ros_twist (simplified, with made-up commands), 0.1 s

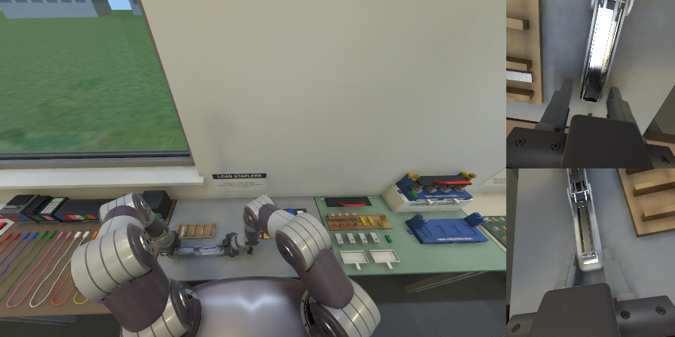R 338 159 19, 1 73 -68, 100 0 1, 33. L 336 367 30, 1 0 -100, -100 -1 -1, 48. Base. Camera 24 0 894, 71 -2 -70, -3 -100 0

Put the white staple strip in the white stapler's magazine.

right_twist: {linear: {x: 0.000, y: 0.000, z: 0.000}, angular: {x: 0.00, y: 0.00, z: 0.00}}
right_gripper: {position: 0.000}
left_twist: {linear: {x: 0.064, y: 0.094, z: 0.132}, angular: {x: 0.00, y: 0.00, z: 0.00}}
left_gripper: {position: 0.048}
cmd_vel: {linear: {x: 0.000, y: 0.000}, angular: {z: 0.00}}
